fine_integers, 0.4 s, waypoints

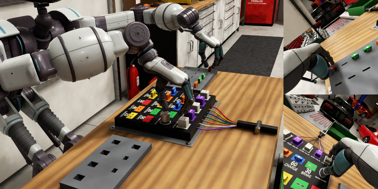R 874 -116 95, 2 0 -100, 99 11 2, 36, tips 21 30 153, 33 85 154, 9 86 155. L 766 476 54, 5 1 -100, -99 -10 -5, 15, tips 21 -40 153, 34 -76 154, 9 -76 154. Base. Camera 1289 -915 525, -51 76 -39, 84 54 -4
87445,-11565,9519,20902,23252,185,3555,2104,2983,15286,3341,8542,15450,943,8613,15455,76612,47603,5359,-23065,20819,-466,1511,2103,-4028,15314,3381,-7574,15419,905,-7586,15423,0,0,0

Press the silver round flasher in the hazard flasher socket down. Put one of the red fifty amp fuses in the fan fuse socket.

87450,-11632,7272,20891,23224,235,3487,2105,2995,15287,3336,8530,15450,946,8599,15456,76576,47610,4308,-23023,20777,-555,536,2103,-4528,15314,3381,-7174,15419,905,-7086,15423,-9,9,-2
